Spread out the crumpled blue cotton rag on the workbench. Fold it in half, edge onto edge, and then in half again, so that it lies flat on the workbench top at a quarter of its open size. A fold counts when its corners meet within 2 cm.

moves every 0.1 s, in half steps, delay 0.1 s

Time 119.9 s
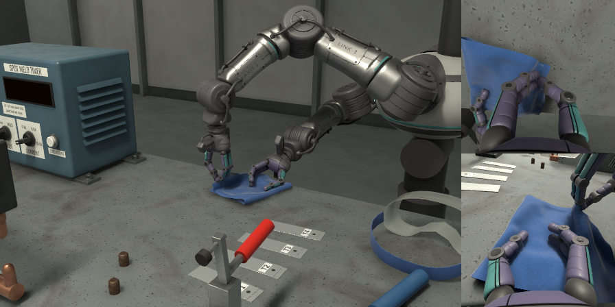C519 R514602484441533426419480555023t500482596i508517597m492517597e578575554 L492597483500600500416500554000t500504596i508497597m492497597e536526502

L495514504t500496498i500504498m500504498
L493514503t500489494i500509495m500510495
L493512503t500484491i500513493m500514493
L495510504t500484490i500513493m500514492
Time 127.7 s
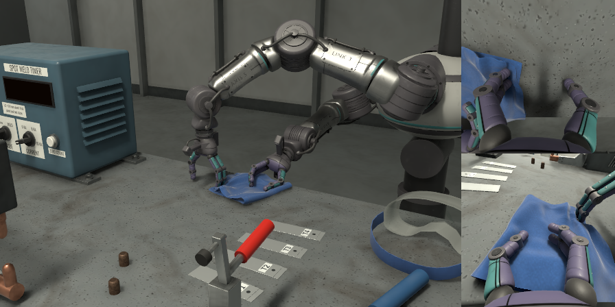C519 R514602485441534426419480555024t500482597i508517597m492517597e577574554 L485601491500600500421500562064t500538596i508462597m492462597e533532502

Rt500496500 L493502503
L489504504
Rm500500499 L489502504i500503500
L487502505i500504501m500503500
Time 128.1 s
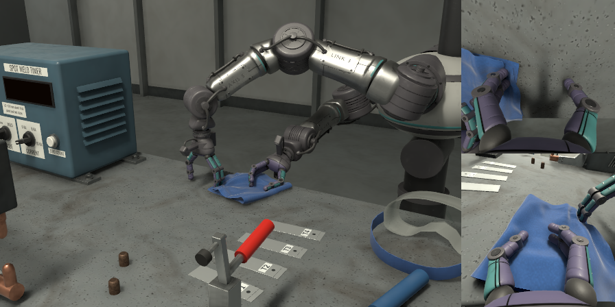C519 R514602484441534426419480555024t500482596i508517597m492518597e577574554 L484601492501600500421501562066t500538596i508460596m492460596e532534502

L488504507i500505501
Rm500499500 L489502506m500504500
L491502505i500504501m500505501
Rt500495501 L493502503m500506501
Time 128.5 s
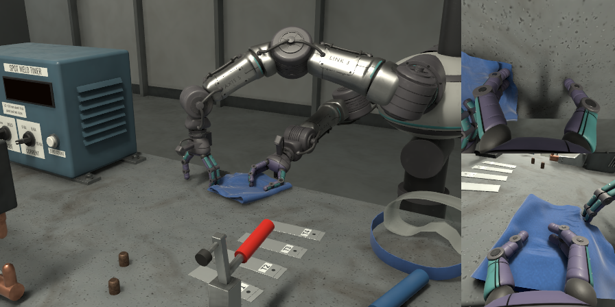C519 R514602484441534426419480555024t500482596i508517597m492518597e577574554 L481602493501600500421501562066t500538596i508462597m492460596e531536501

L494502502
Li500504500m500506501
Li500505500m500506501
hold
Lm500506501
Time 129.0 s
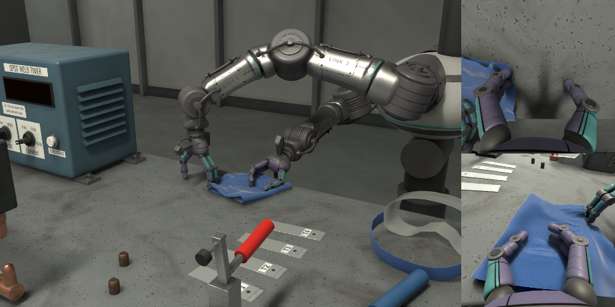C519 R514602484441534426419480555024t500482596i508517597m492518597e577574554 L481602493501600500421501562064t500538596i508464597m492462596e531537501

hold
Rm500498500 Li500501500
L500500500t500499500i500503500
L503486501t500496500i500506500m500507501
L507470502501502502500t500492500i500509500m500510500
L522462501501508502500t500490500i500510500m500510500
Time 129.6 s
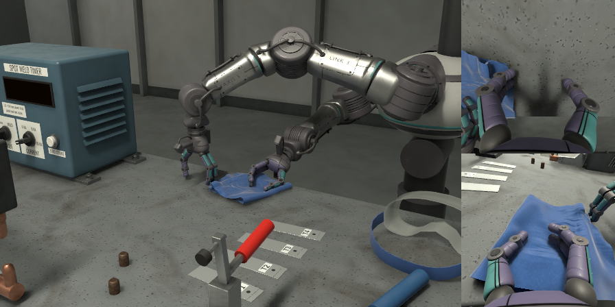C519 R514602485441533426419480555024t500482596i508517597m492517597e578574554 L481599494500600500422500562054t500534596i508471597m492468597e532534502

L535460502500514500500t500491500i500505500m500511500
L540466504500516500500t500493500i500505500m500505500
L536474504500514500500t500494500i500504500m500505500
L522486502t500501500m500504500
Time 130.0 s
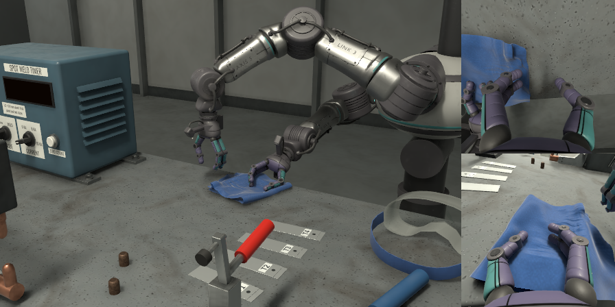C519 R514602485441533426419480555024t500482596i508517597m492517597e577574554 L489591494500600500429500570036t500525596i508478597m492477597e538524505

Lt500497499i500507499m500508499
Rm500499500 Lt500499500i500501500m500501500
L499500498t500498500i500501500m500501500
Lt500498500i500498500m500498500
Lt500498500i500499500
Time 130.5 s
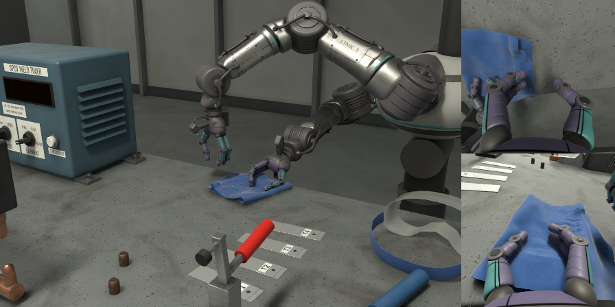C519 R514602484441534426419480555024t500482596i508517597m492517597e577574554 L490591494500600500429500571031t500523596i508481596m492481597e539524505

R501496502i500501500m500501500 L503500503t500497500i500503500m500503500
R504480505 L512500508500496500500t500495500i500504500m500505500
R509470514500498504500t500496501 L520500514499492498500i500504500
R514468527497498510500t500501500 L527504520497490499500t500495500i500504500m500505500
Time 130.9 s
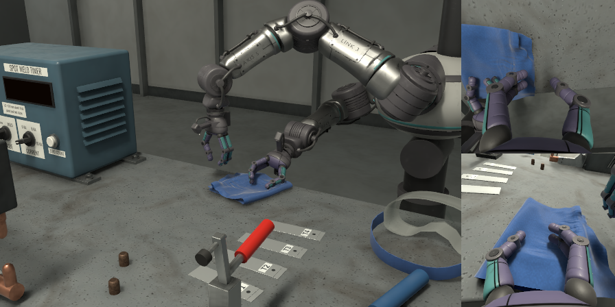C519 R514599485441534426419479555028t500478597i508518597m492518597e578575555 L492591495500600500428500569025t500519596i508483596m492483597e540523506

R520474542496496517500t500503500 L531510525497488497500t500495500i500504500m500504500
R530482557495494521500t500503499 L532518524496488495500t500499500i500500501m500501500
R535488566495492521500 L527524520496492495500t500495499i500504499m500504499
R534496568494494519500 L518526513t500499500i500501500m500501500
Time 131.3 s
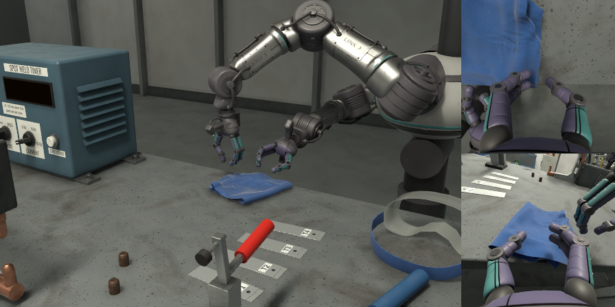C519 R521594497440522423421469552026t500481596i508518597m492518597e583579572 L499595501503600497422504562017t500515596i508486597m492487596e544524512

R527502560496496512500 L511528507500498500500t500498499i500502499m500502499e496506500
R521506545 L505528502t500493498i500506499m500505499e491504493
R512506527 L503522501t500499500i500501500m500501500
R504502511 Lt500495499i500504499m500504499
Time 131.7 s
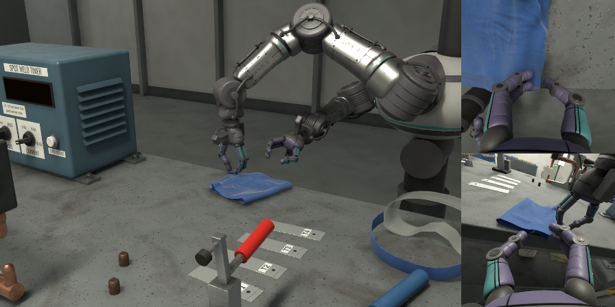C519 R525594507441518422421466552026t500481596i508518597m492518597e587579581 L500600502503600497421505562009t500510594i508490596m492490596e544525512

R501500502 Lt500503502i500497501m500497501
hold
Lt500504501i500497501
L500502500
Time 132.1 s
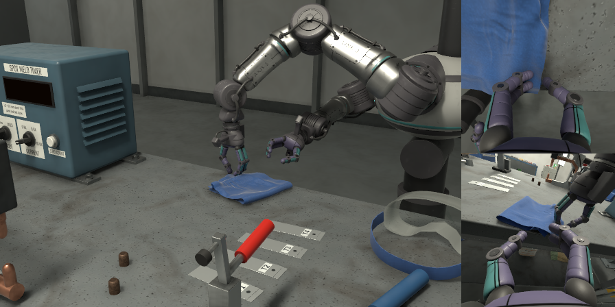C519 R525595508441518421421466552026t500481596i508518597m492518597e588578582 L500601502503600497421504562012t500512596i508488597m492489596e543525512

L500504500499500498500
L500506500
L500508500
L502506499
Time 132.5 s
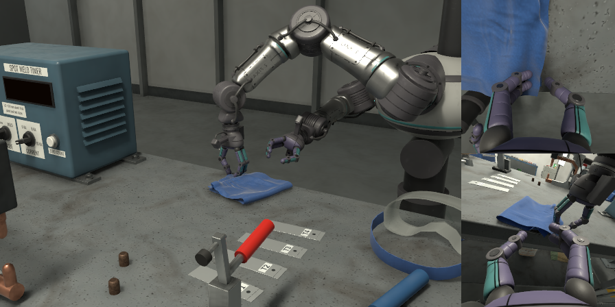C519 R525595508441518421421466552026t500481596i508518597m492518597e588578582 L500602502504600497421505562014t500513596i508488597m492488597e543526512

L502504499
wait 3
L500504500m500499501
L500506500i500499501
hold
R500500500
hold
Lm500498501
hold
hold
Lt500497501i500502501m500502501
Lt500496500i500504500m500504500
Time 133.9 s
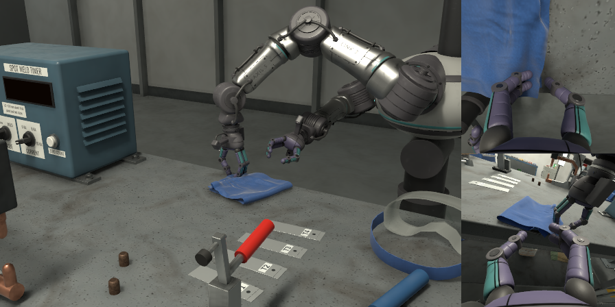C519 R525595508441518421421466552026t500481596i508518597m492518597e588578582 L500602502504600496421505562014t500513596i508488596m492488596e543526512

L500504500t500495500
Lt500494500i500505500m500505500
Lt500495500i500504500m500504500
Lt500495500i500504500m500504500
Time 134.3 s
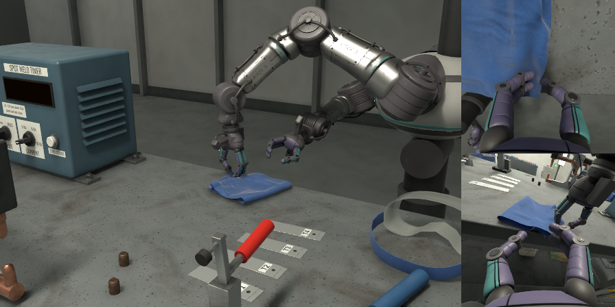C519 R525595508441518421421466552026t500481596i508518597m492518597e588578582 L500602502504600497422505562004t500508596i508492596m492492596e543526512

Lt500495499i500504500m500504500
Lt500494499i500504500m500504500
L500506500i500504500m500505500
Lt500495499i500505500
Lt500499499i500505500m500501500
L500506500i500506500
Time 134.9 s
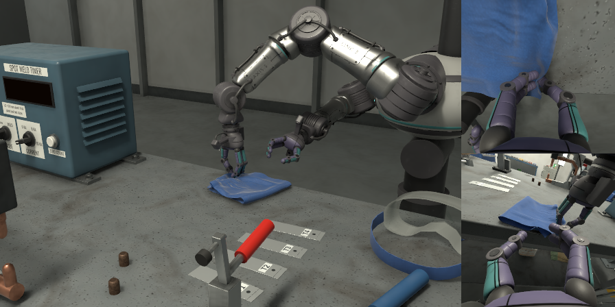C519 R525595508441518421421466552026t500481596i508518597m492518597e588578582 L500602502504600497421505562000t500506597i508497598m492494597e543526512

Lt500495498i500503499m500503499
L500504500t500489495i500506496m500507497
Lt500484492i500510494m500511495
Lt500484491i500511494m500511495
L502504499
hold
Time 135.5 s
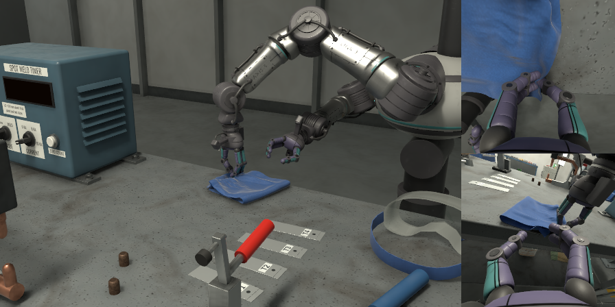C519 R525595508441518421421466552026t500481596i508518597m492518597e588578582 L500602502504600497421505562000t500503596i508498596m492497596e543526512

hold
R494502502t500497500i500504500m500504500 L504492499
R487506505498500501500t500493500i500507500m500507500 L507482495502500499500
R484506508496500501500 L511472489503504503500
R484506508 L516466486504506505500
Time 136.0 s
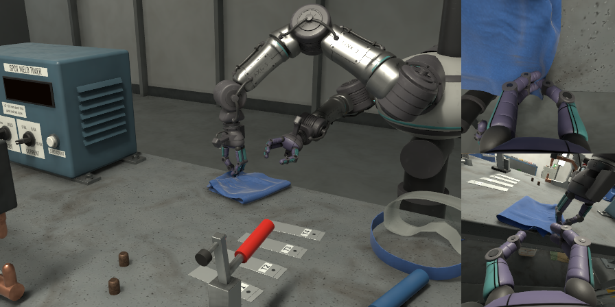C519 R524595509441517421421466552031t500478596i508521597m492521597e587577582 L501600502504600497422505562000t500503596i508498596m492498596e543525511

R486506507499500503500 L522466479504508505500
R488504507 L524468474503508503500
R489504506498500501500m500501500 L524470474503506501500
R489504506e491486493 L521476477500506500500
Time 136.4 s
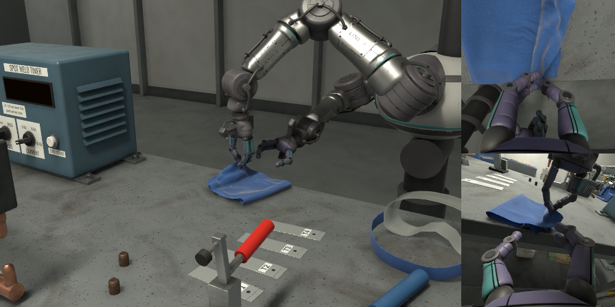C519 R520597510441515421422466552039t500474596i508525597m492525597e584572581 L506592497501600500425500566000t500503596i508498596m492498596e549515508

R493502503498500501500e493490494 L514486486500504500500
Re497496497
hold
L500500500
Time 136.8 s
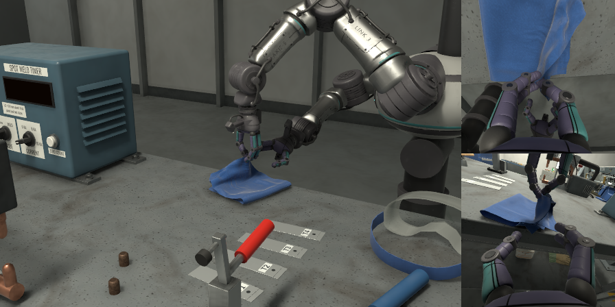C519 R519597511441514421422466553040t500474596i508525597m492525597e583571580 L508590494501600500427500568000t500503596i508498596m492498596e550513507

R502500499499502498500t500502500i500498500m500498500
R504496492500504489500t500505500i500495500m500495500
R505492485501506478500
R506490481500508472500t500505500i500495500m500495500
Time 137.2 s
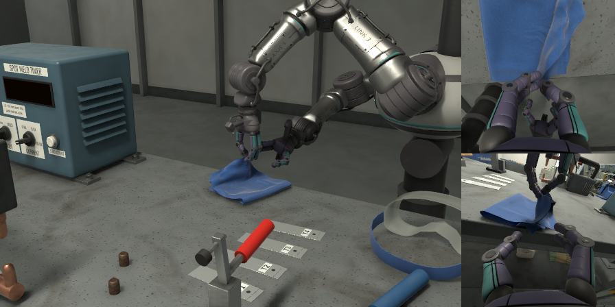C519 R519597510440518422421471554034t500477596i508522597m492523597e583572580 L508590494501600500427500568000t500503596i508498596m492498596e550513507

R507488478499510468500t500501500i500499500m500499500
R507486478498510467500t500505499i500495499m500496499e506534483
R506488481501510468500t500501500i500498500m500498500
R506488481501512468500t500502500i500497500m500498500
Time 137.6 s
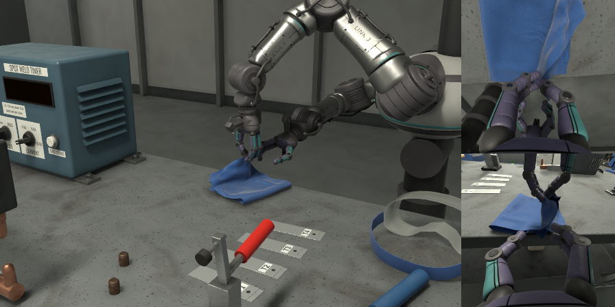C519 R520595506440530426420488559028t500480596i508519597m492520597e584577578 L508590494501600500427500568000t500503596i508498596m492498596e550513507

R506488476499512468500t500507499i500494499m500494499
R503496469501508478500t500501500i500499500m500499500
R501504463500504489500i500501500
R500510466500500496500
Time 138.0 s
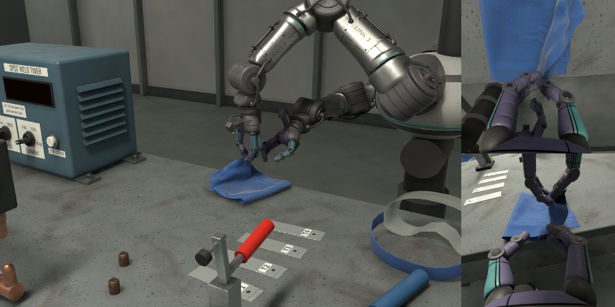C519 R521593500443543430425505565020t500484595i508515597m492516596e582578571 L508590494501600500427500568000t500503596i508498596m492498596e550513507

R498514473
R497516486500500500500
R499518496
R496516501
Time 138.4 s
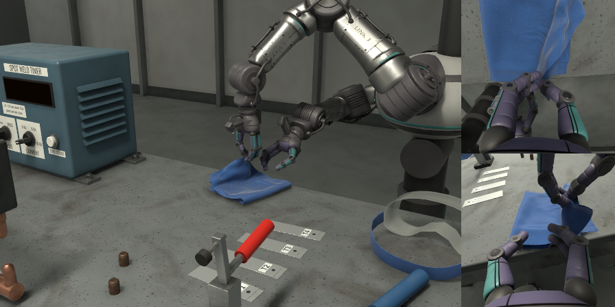C519 R521596495443544430425506565023t500482596i508517597m492517597e581579567 L508590494501600500427500568000t500503596i508498596m492498596e550513507

R495514504
R495512504
R497512503
hold
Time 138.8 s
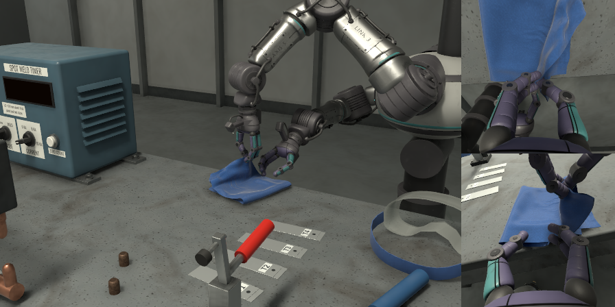C519 R520599496443544430425506565023t500482596i508517597m492517597e581579567 L508590494501600500427500568000t500503596i508498596m492498596e550513507

hold
hold
R500500500
R500504500
hold
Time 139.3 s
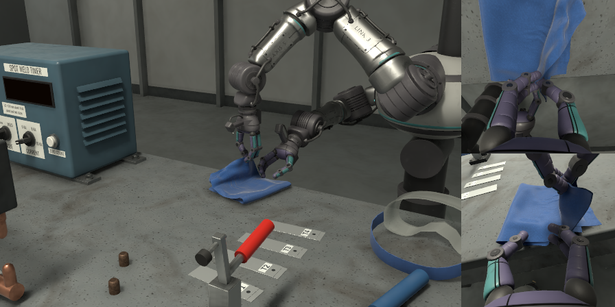C519 R520600496443544430425506565023t500482596i508517597m492517597e582579567 L508590494501600500427500568000t500503596i508498596m492498596e550513507

R500504500
R500506500
hold
Rm500502501
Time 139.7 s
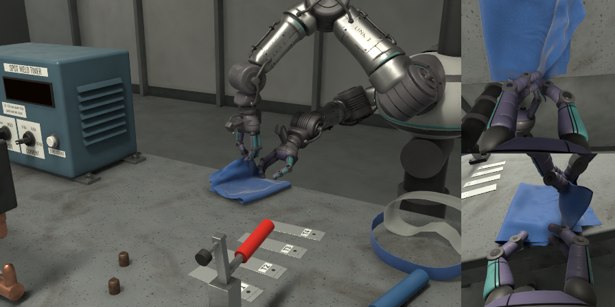C519 R520601496443543430424506565023t500482596i508517597m492516596e582580567 L508590494501600500427500568000t500503596i508498596m492498596e550513507

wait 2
R504490511500498504500t500496500i500504500m500506501
R505478524500496511500t500493500i500508500m500511500
R502480529499492520500t500492500i500508500m500511500
R499488532498488529500m500505500
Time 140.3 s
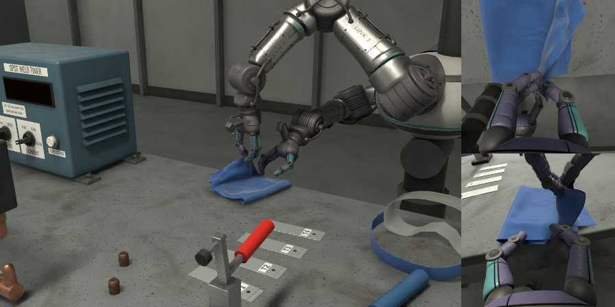C519 R520599498442541430423503564030t500479596i508520597m492521597e582579570 L508590494501600500427500568000t500503596i508498596m492498596e550513507

R497496533499488532500m500501500
R497500531499490532500m500499500
R497502531499490532500
R497504531501492532500m500499500
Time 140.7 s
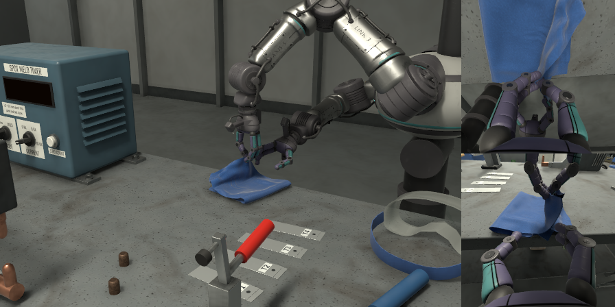C519 R520597505441527424420485558040t500474596i508525597m492526597e583575577 L508590494501600500427500568000t500503596i508498596m492498596e550513507

R499504526502494527500
R500502517501494521500
R499500509500496513500
hold
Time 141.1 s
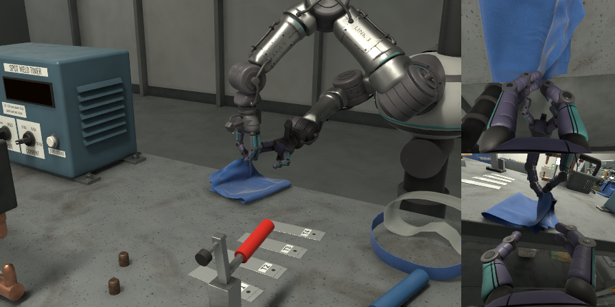C519 R519598511440516421422468553040t500474596i508525597m492526597e583571580 L508590494501600500427500568000t500503596i508498596m492498596e550513507

hold
hold
R500500500
L491504505500498500500
L478514517499496503500
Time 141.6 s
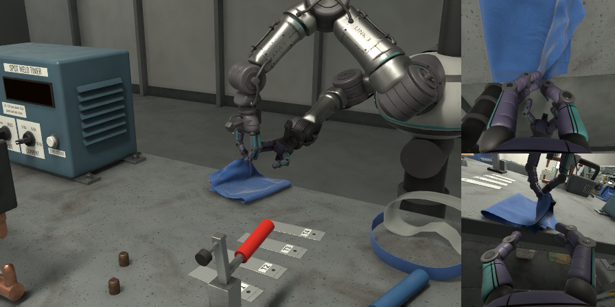C519 R519598511440514421422467553040t500474596i508525597m492526597e583571580 L508590494501600500427500568000t500503596i508498596m492498596e550513507

L470526524499494503500
L469536524500492500500
L475540520500494500500
L485536512500496500500
